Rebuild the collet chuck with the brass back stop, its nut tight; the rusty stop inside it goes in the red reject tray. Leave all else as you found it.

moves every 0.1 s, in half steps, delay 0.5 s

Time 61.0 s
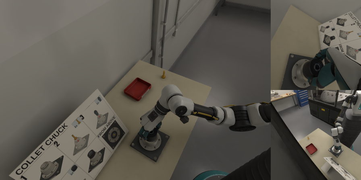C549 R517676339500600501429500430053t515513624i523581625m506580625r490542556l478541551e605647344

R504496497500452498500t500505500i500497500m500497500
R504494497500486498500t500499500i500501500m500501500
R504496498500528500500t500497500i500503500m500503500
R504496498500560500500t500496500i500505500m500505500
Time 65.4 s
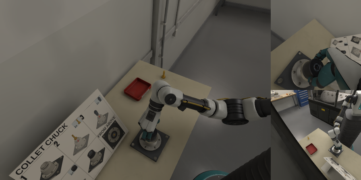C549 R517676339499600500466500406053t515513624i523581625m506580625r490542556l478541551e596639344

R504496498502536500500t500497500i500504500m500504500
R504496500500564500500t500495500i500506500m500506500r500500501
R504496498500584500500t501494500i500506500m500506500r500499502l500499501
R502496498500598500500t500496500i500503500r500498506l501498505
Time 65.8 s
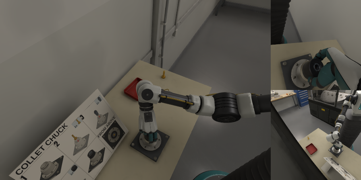C549 R517676339500600499521499402053t515512624i524581625m506580625r490543556l478542551e583625339

R502498496500612500500t500499500r500499504l500499504
R500496496500616500500r500499506l501499506
R500496496500618500500r500499505
R500496496500618502500l501499504
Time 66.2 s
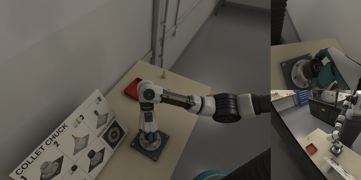C549 R517676339500600500493500400062t515508624i524585625m506585625r490543556l478542551e593637343

R500498496500616502500r500500502l500500502
R500496498500616500500r500500501
R500496498502614498500
R502498498502616498500
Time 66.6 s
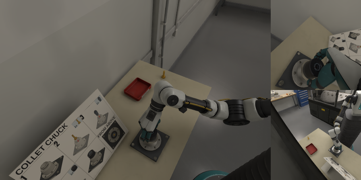C549 R517676339501600500425501434067t515506624i524587625m506588625r490541562l478540556e609651342

R502498496502616498500
R500498498502618498500
R500496496502620498500t500506500i500495500m500495500
R500496496502620496500
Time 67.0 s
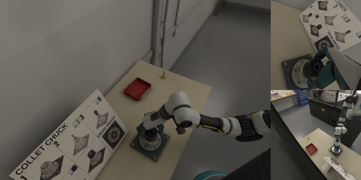C549 R517675339500600498400500509067t515506624i524587625m506588625r490540566l478539559e614656324

R500494496502608496500i500495500m500495500
R500494498504570498500t500505500i500495500m500495500
Rt500501500i500499500m500499500
Rt501510500i499496500m500496499r500500499l501500499
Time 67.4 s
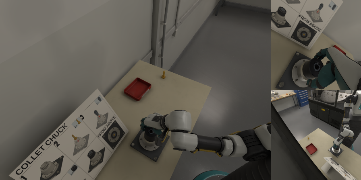C549 R517676339499600498438501579067t515506624i524587625m506588625r490540566l478539559e607652310

R504494498500500498500t502519498i499492499m500492498r500500497l501500497
Rt502524497i499489499m500490498
R502496498r500500497
R502496498500470500500t502523496i499488499m500489498r500500497l501500498
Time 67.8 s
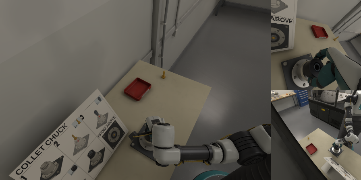C549 R517676339499600500495500600055t514511624i524581625m506582626r490540566l478539559e597644307

R502496498500426500500t502522496l501501498
R502498500500392500500t501520497i499489499m500490498r500500497l500501498
R502498498500384502500t501518497i499490499m500491498r500501497l500500498
R502498498500382502500t500517498m500492499l500500498
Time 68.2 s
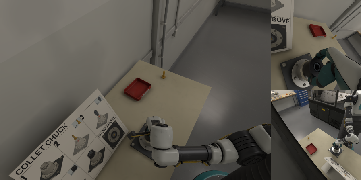C549 R517676338500600500495500600053t515513625i524581625m506581625r490540563l479539557e597644307

R502498498500380502500t500516498i499491499m501493499r500501498l500501498
R502498498500382500500r500501498l500501498
R502498498500384500500t499515498i499492499
R500498496500384500500r500501499l500501499
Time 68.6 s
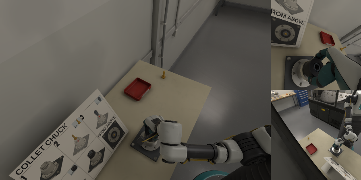C549 R517676339500600499445501584052t516513625i524581625m506580625r490540560l479540554e608652310

R502498496498382500500t499514498m500493499r500501499
R502498496498380500500
R502498498498380500500
R502498498498382500500
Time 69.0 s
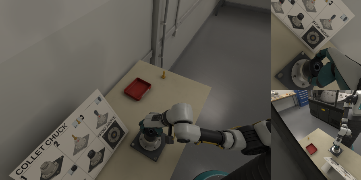C549 R517676339500600500402500517053t516513625i524581625m506581625r490541557l478541552e614656326

R502498498498384498500
R502498498498392498500t501515498r499501499
R502498498498404498500
R504498498498414498500
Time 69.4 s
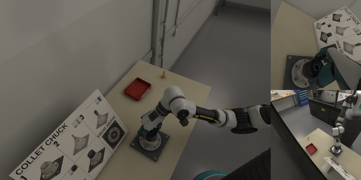C549 R517676339500600501421500439053t515513624i524581625m506581625r490542556l478542551e607649343

R504496497500434498500t499508499i499495500m500496499
R506496497500468498500t499500500i500499500m500499500
R506496499500508498500t499498500i500502500m500502500r501500500
R504496500500546500500t500496500i500504500m500504500
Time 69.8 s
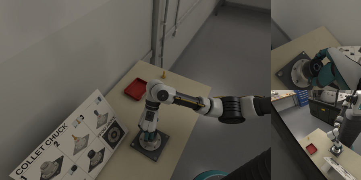C549 R517676339499600500486500401053t515513624i524581625m506581625r490543556l478542551e590634342

R504496498500570500500t500494500i500506500m500507500r500499502l500499501
R504496498500588500500i500506500r500499504l501498503
R504496497500602500500t500497500i500503500m500503500l501498506
R502496496500612500500r500499506l500500504
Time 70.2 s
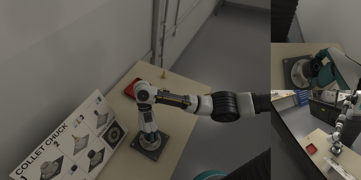C549 R517675339500600500521500402055t516512624i524581625m506581625r490543556l478542551e584627339

R503496494498616500500i500499500l500499503
R501496494498618500500r500500503l500500502
R500498496500618500500r500500502
R500498498502618500500r500500502l500500502
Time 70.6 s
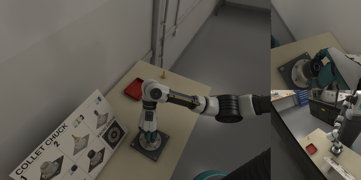C549 R517675339500600500470500405067t515506624i524588625m506588625r490542558l478540553e599642345

R500498498502616500500
R500498498502616500500r500500502
R502498498502618498500r500499501l501500501
R502498496502618498500
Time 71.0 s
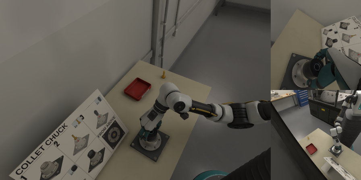C549 R517675339501600499410500456067t515506624i524588625m506588625r490541563l478540557e612653338

R500496496502618498500
R500498496502616496500t500506500i500495500m500495500
R500496496502618496500
R500496496502598498500i500495500m500495500
